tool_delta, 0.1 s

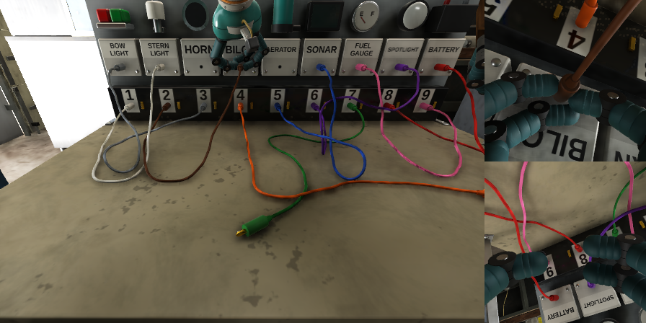R 345 59 311, 0 74 68, -93 -25 27, 25, tips 0 -21 129, 12 21 131, -12 21 131. L -6 54 549, 3 77 64, -95 23 -23, 0, tips 0 11 130, 12 -12 131, -12 3 128. Base. Head 0 29. Camera 190, 0 48 88, 100 0 0

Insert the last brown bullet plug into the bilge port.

R500500500500500500499t500500500i500501500m500500500 L499501501500500500500t500483488i500519488m500509493 B500500500
